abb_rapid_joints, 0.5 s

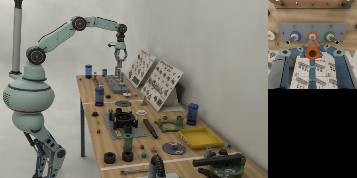R joints 17 42 53 2 79 -49, 600 -184 223, -1 0 -100, 85 52 -1, 38, tips 0 -27 146, 24 14 146, -22 13 146. Torso joints 289. Base. Camera -811 -1753 641, 68 67 -30, 71 -70 5
MoveAbsJ [17.1,41.6,53.2,1.9,79.1,-48.6], vmax, fine, tool0;
g_MoveTo 37.9;
Set_thumb [0.0,-27.0,146.2];
Set_index [24.5,13.9,146.1];
Set_middle [-22.2,12.8,146.0];
Set_torso [288.9];
Set_base [0.0,0.0,0.0];

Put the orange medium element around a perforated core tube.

MoveAbsJ [17.3,41.8,54.1,2.1,78.1,-48.9], vmax, fine, tool0;
g_MoveTo 23.0;
Set_thumb [0.0,-14.1,141.3];
Set_index [8.4,4.8,139.2];
Set_middle [-8.2,4.1,139.2];
Set_base [0.1,-0.2,0.0];
